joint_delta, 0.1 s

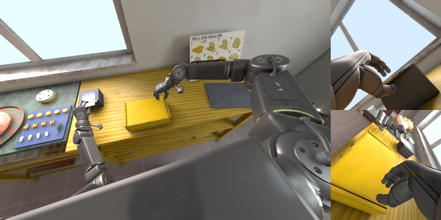R joints 81 46 -103 95 105 -39 -39, 509 -117 118, 0 0 -100, 24 97 0, 23, tips 12 22 104, 18 58 105, 4 57 105, -11 58 102, -23 60 92. L joints 10 -1 24 75 120 -28 -124, 615 320 78, 88 1 -47, -47 -1 -88, 26, tips 12 -20 104, 20 -59 105, 5 -59 105, -8 -34 56, -18 -33 50. Torso joints 796. Base. Head -17 58. Camera 120 -21 632, 50 -15 -85, -29 -96 0

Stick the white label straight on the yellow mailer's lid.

R500500500500500500500501t500500500i500500500m500499499l500500500 L501501499499499502501501t500499500i500501500m500501500r500500500l500500500 B500500500 E499499
